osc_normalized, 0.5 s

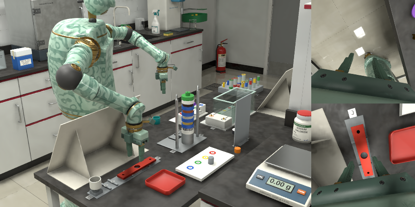R 277 -440 72, -1 0 -100, 76 -65 -1, 55. L 393 404 73, 1 0 -100, 15 -99 0, 55. Base. Camera 399 -1765 794, -2 94 -35, 100 2 -3

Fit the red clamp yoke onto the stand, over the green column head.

[0.026, -0.005, -0.249, -0.005, -0.005, 0.000, 0.00, 0.000, 0.000, 0.000, 0.000, 0.000, 0.000, 0.00, 0.000, 0.000, 0.000]
